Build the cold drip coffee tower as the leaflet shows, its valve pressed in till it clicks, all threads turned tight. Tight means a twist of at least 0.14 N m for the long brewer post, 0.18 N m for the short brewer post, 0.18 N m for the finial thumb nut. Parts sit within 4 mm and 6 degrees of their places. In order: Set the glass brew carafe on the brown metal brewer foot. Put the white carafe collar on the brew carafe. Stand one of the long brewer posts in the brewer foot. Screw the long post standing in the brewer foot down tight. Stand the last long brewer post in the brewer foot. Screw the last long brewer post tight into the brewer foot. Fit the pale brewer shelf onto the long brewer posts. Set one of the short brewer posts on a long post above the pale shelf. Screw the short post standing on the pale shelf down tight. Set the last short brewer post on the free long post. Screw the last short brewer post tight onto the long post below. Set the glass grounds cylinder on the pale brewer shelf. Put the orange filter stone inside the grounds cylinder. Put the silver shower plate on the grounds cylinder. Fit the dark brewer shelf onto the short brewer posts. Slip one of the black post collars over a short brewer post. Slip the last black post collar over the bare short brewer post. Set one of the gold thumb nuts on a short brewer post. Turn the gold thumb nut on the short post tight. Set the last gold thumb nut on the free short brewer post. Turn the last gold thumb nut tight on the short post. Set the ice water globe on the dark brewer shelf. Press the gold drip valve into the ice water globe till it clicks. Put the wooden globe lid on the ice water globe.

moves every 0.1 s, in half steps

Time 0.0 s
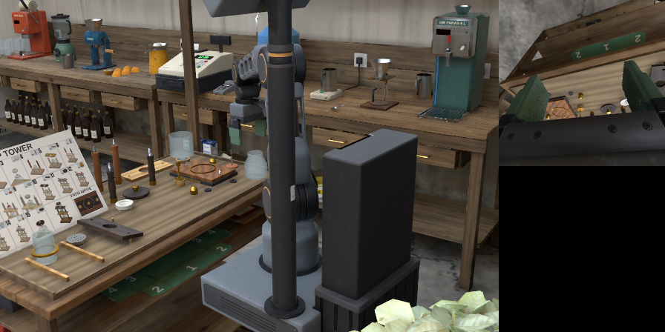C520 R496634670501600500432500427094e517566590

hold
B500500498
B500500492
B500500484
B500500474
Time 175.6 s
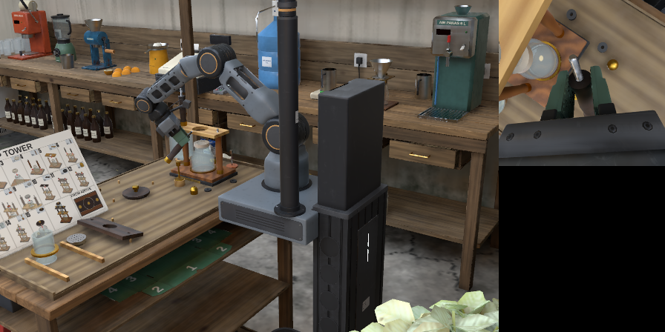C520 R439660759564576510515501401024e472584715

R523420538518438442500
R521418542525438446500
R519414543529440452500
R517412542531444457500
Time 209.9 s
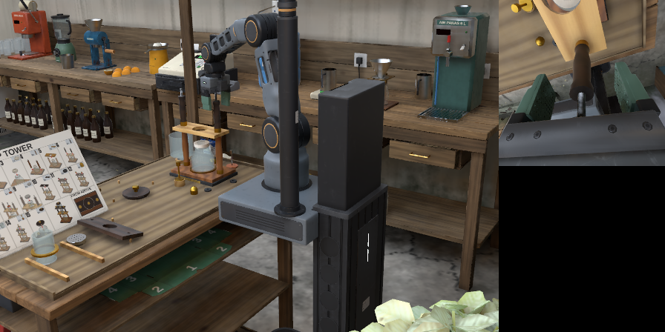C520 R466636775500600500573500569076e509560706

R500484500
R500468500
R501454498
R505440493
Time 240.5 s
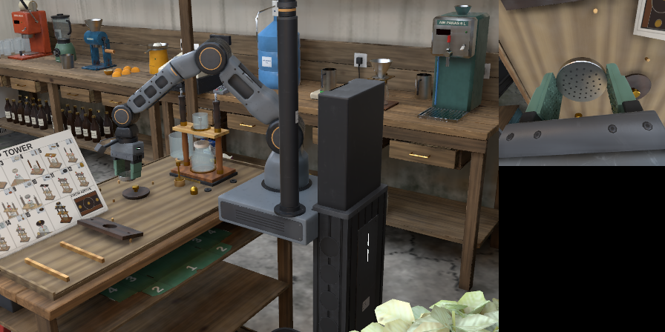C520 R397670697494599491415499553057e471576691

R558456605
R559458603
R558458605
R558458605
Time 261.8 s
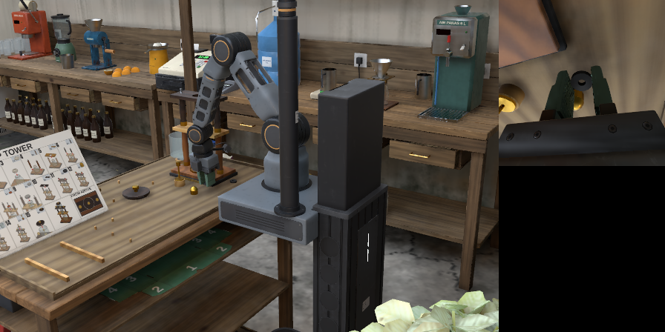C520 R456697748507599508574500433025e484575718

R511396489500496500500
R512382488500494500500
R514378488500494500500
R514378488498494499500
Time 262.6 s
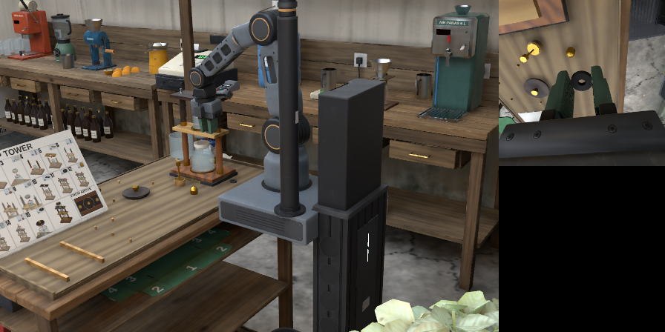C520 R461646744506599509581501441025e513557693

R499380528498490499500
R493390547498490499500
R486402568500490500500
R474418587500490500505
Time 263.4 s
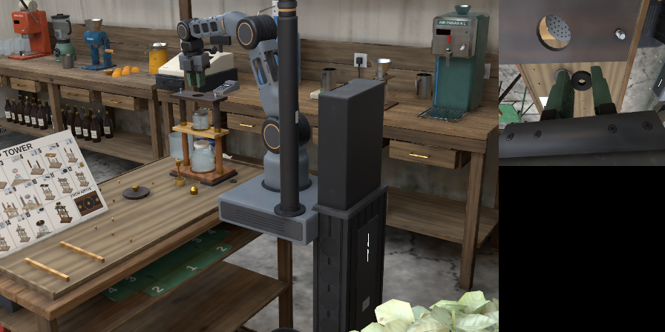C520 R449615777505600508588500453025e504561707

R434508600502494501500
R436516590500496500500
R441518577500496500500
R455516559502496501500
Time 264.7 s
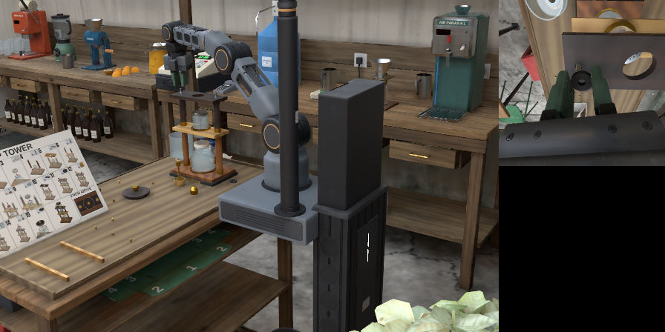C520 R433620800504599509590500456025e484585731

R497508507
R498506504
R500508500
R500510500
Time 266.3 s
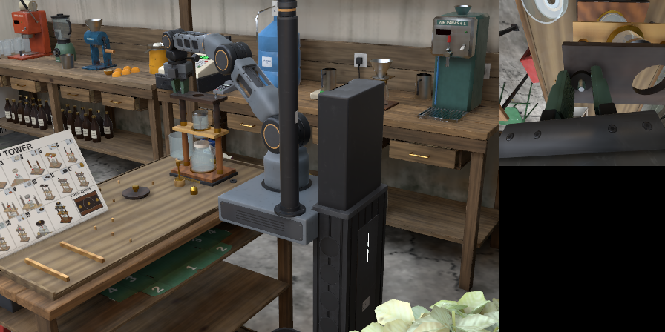C520 R433627801504599509590500456025e484585731

hold
R500500500500500500517
hold
hold
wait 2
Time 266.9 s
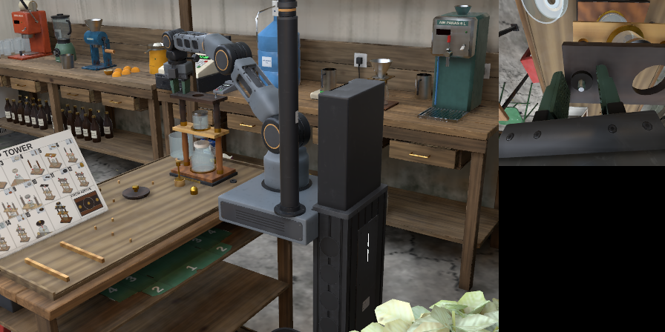C520 R433627801504599509590500456040e484585731

hold
hold
R500494500
R500484496
R495476476503500499500
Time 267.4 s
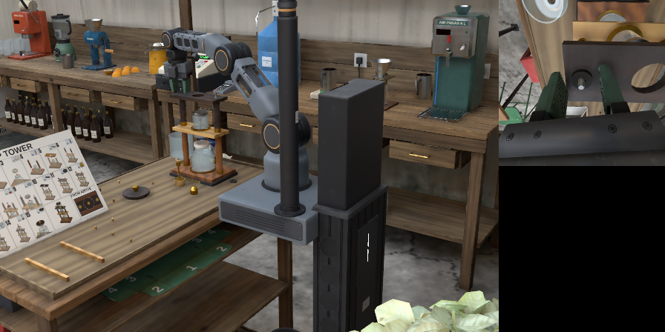C520 R433626801504599509590500456042e484585731

R489472450
R483480417506500496500
R479492396509500495500
R477502386513500495500
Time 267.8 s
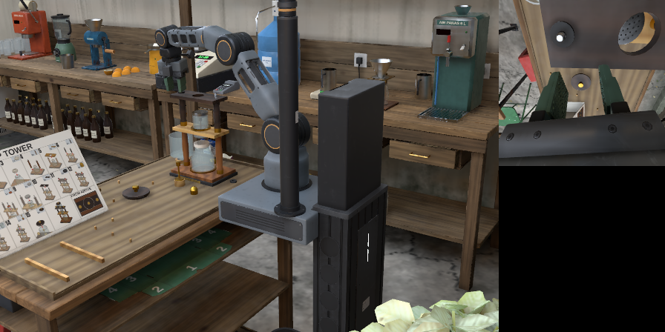C520 R429622785507599514590500456042e487574719

R479506385514502493500
R485516387515502491500
R494530391517500492500
R514552406517500490500
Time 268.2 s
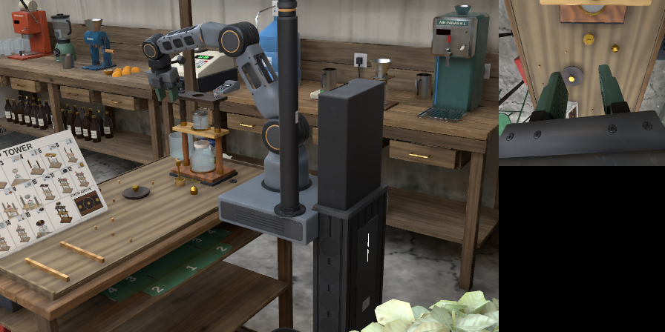C520 R426625761512596525590500456042e491565704

R536572426517502490500
R553586462517502490500
R564594488519500491500
R570596510519500491500
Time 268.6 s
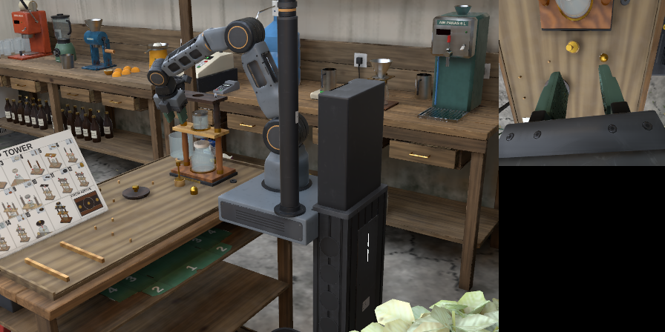C520 R434640751518591537589500455042e495562698

R572594520519502491500
R573592527519502491500
R573592527517500490500
R572592524517500490500
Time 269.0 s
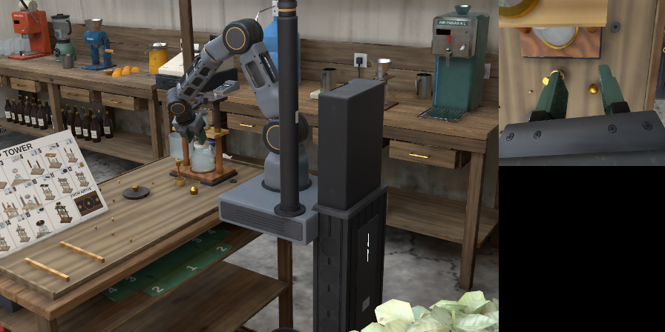C520 R449660755524584549589501455042e493564701

R572592524517502490500
R572592524517502492500
R572592524516500494500
R569588522514500493500
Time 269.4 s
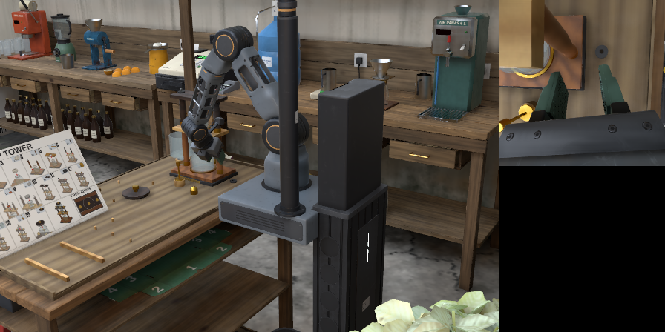C520 R466683761530574560589500454042e484571709

R562580522511500494500
R546560515508500497500
R528538510
R514518504503500499500
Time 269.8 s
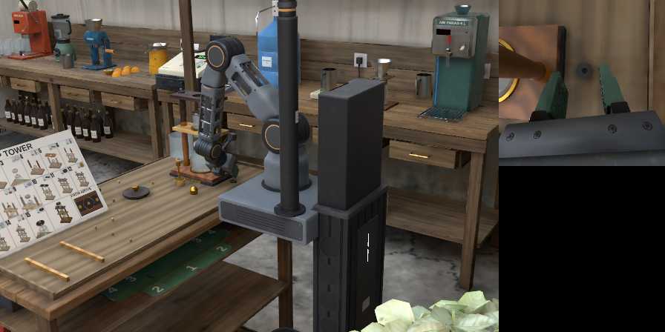C520 R477696764532570564589500455042e478579718

hold
hold
hold
hold
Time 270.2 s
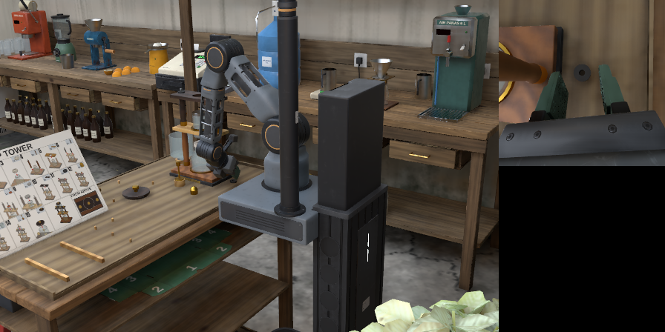C520 R477697764533570564589500455042e478580719

R507496490500506500500
R516492477500514500500
R526488463500528500500
R531486457500542500500
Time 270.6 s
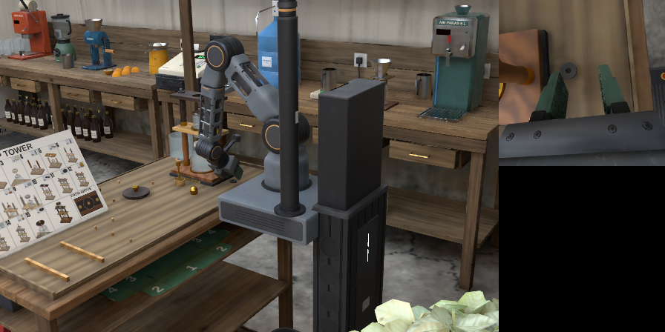C520 R480695760539570560584500445042e478579717

R534486451500556500500
R533486449500564500500
R533484447500570500500
R534484445498576499500
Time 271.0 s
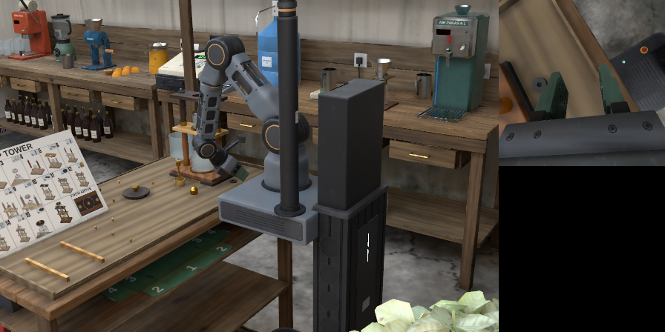C520 R488692747564570534546501411042e479577715

R534486445498582499500
R532486444498584499500
R530484445500586500500
R528482449500586500500
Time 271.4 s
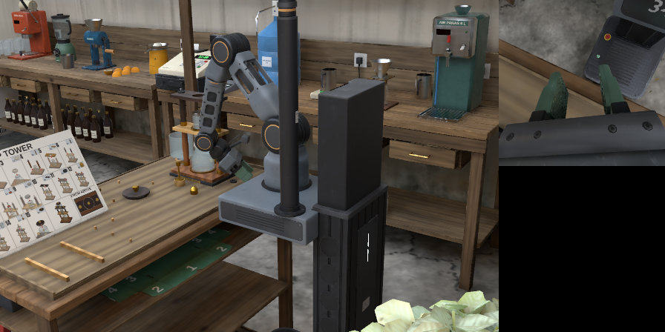C520 R494689737572570496494501400042e483576718

R525482450500586500500
R524482454497586501500
R524480458497586501500
R522478468500586500500
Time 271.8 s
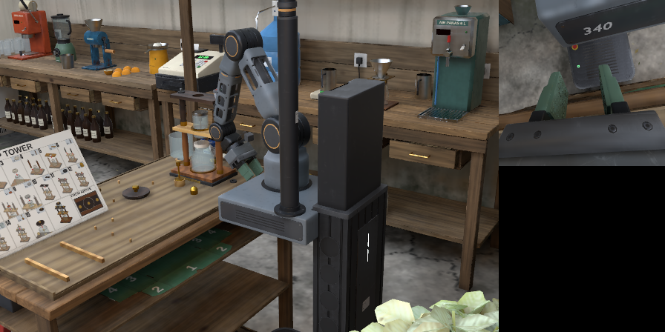C520 R500684726551570450431500428042e493573723

R513478490500586500500
R502482516500584500500
R490492535498584499500
R480502542498584499500
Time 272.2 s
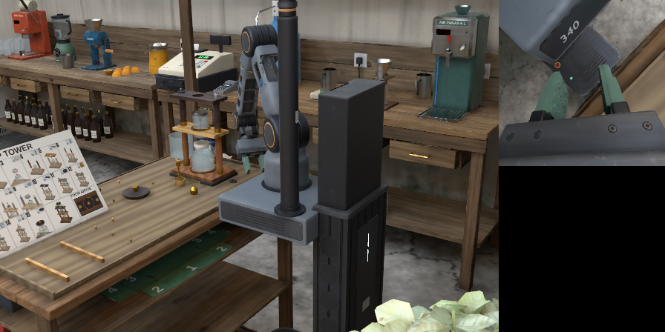C520 R500681729518570431403500475042e505571728

R477510545500584500500
R474514546500584500500
R473516547500584500500
R473518549500584500500
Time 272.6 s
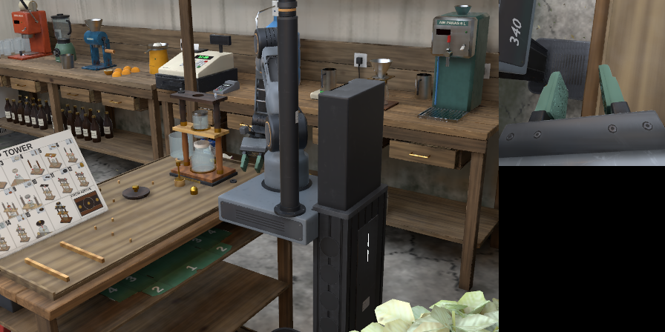C520 R494685740469570435410500543042e514574734

R472520551500584500500
R473522554502584501500
R472522556502582501500
R474524556500580500500
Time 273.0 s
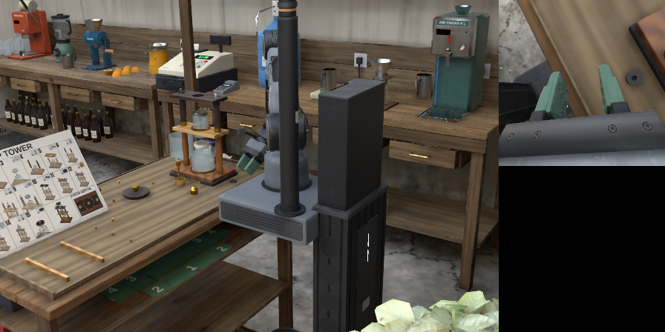C520 R488689751437570465451500587042e520576737

R475524554500574500500
R477524553500566500500
R478524552502558501500
R481524546503550499500
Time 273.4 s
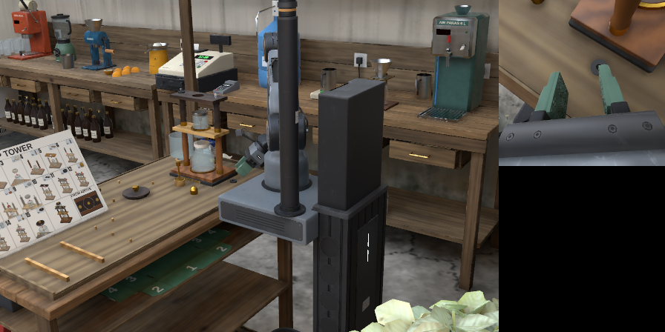C520 R484694763428569497497500600042e521578740

R483518534501536498500
R488512523500522500500
hold
R498502504
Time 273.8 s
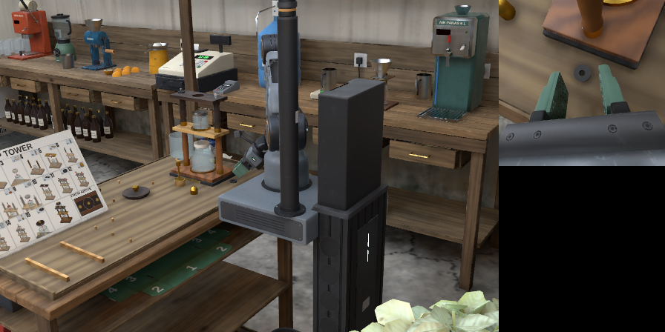C520 R482697767428569508511500599042e519580741

hold
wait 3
R492506499
R483516499
R476524501
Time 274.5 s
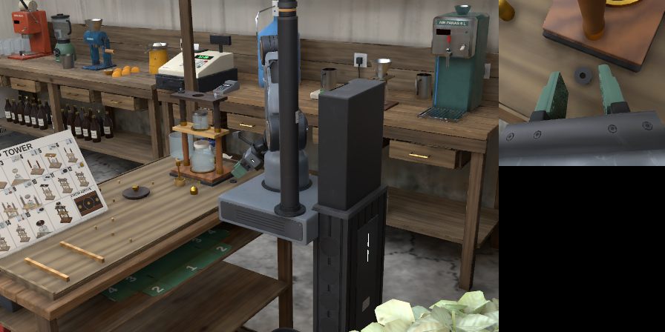C520 R480698767428569507510500599042e517582742

R473524502500502500500
R478520500
R487512501
R494506500
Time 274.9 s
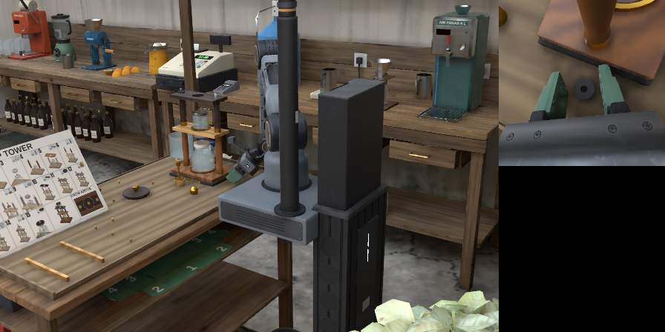C520 R476702767429569508511500599042e514585745

hold
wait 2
R502500501500500500495
hold
R500500500
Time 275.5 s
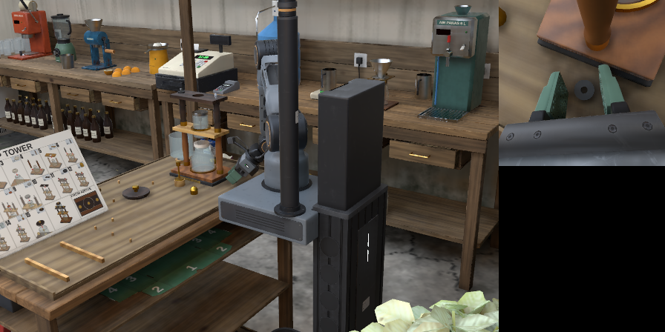C520 R475702767428569508511500599042e514585745

hold
R500500500500500500495
hold
R500500500500500500495
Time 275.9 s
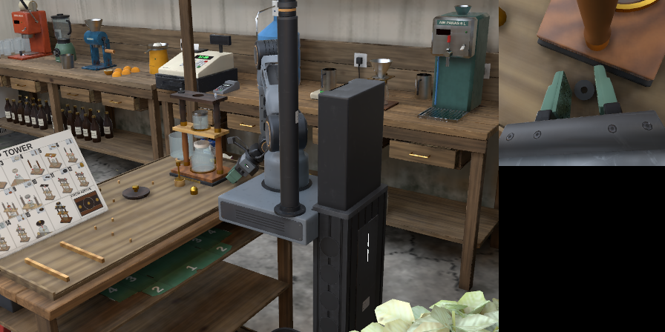C520 R475702767428569508511500599032e514585745

hold
R500500500500500500495
hold
hold
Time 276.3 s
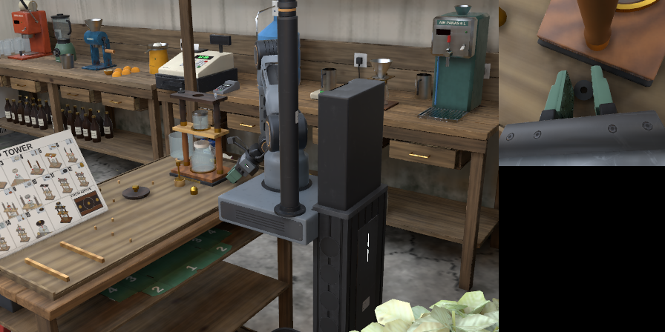C520 R475702767428569508511500599025e514585745

R500494500
R500484500500500500495
R501462498
R502440496500502500500
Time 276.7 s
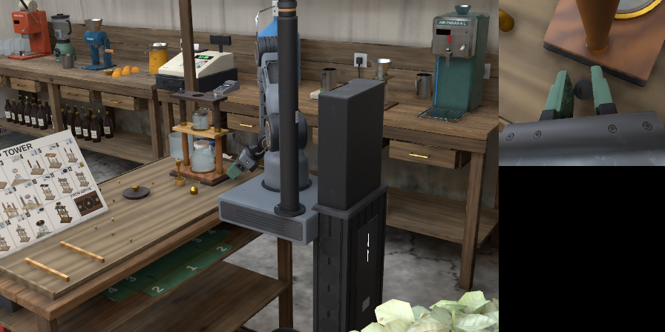C520 R476699767428569508511500599025e514582742

R503414493500506500500
R504396491500508500500
R507386490500510500500
R507386490499512502500
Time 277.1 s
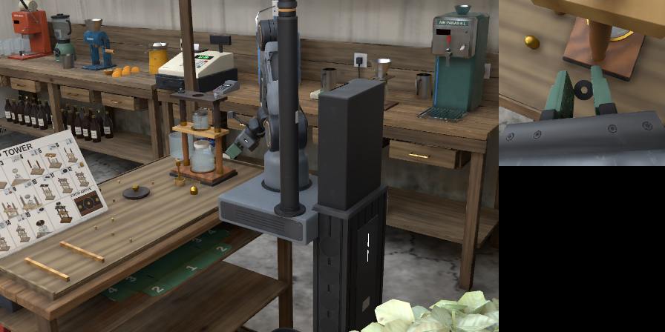C520 R477675765430570514518499598025e517566724

R506386492499514502500
R506386492500514500500
R506384492500516500495
R506384492499516502500
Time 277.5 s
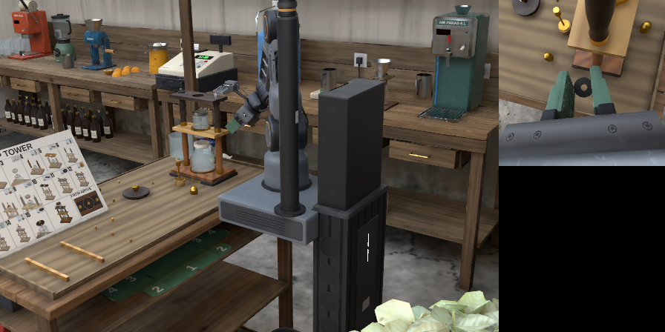C520 R478650763431570522529499596023e521557697

R504384491499516502500
R502384494499516502500
R495384502500516500500
R485390515498514499500
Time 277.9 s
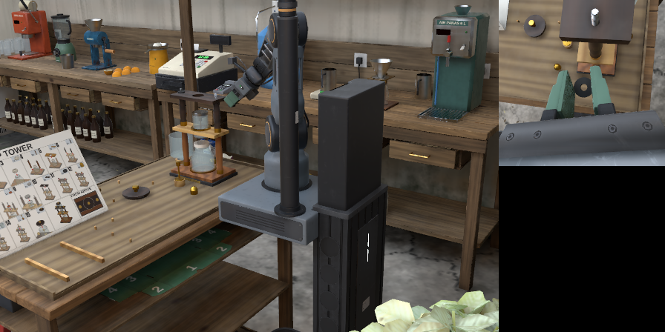C520 R478626763434570530540499592023e525556674

R467412536497512501500
R454442552499510502500
R457474551
R470496535499504502500
